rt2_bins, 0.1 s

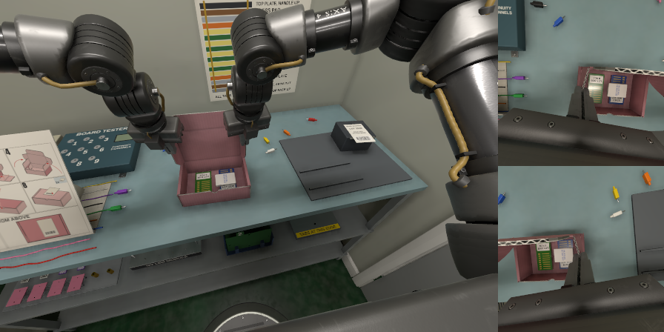R 565 -77 179, 32 3 -95, 14 -99 2, 2. L 564 135 178, 33 -2 -94, -14 -99 -2, 2. Base. Head -10 47. Camera 129 -14 541, 67 -12 -73, -17 -98 0

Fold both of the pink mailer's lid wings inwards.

0 122 129 124 129 114 119 255 123 127 124 126 115 138 255 128 128 128 128 128
